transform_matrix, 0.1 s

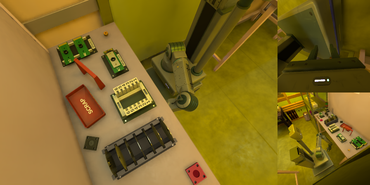R 269 95 313, -57 -31 -76, 82 -23 -52, 40. Base. Camera 546 428 1440, -15 -35 -93, -88 47 -4
matrix: 0.016 0.821 -0.571 0.269 0.924 -0.230 -0.305 0.095 -0.382 -0.522 -0.762 0.313; gripper: 0.040
base: 0.000 0.000 0.000

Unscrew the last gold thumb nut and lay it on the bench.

matrix: 0.343 0.802 -0.488 0.276 0.750 -0.547 -0.371 0.010 -0.565 -0.239 -0.790 0.315
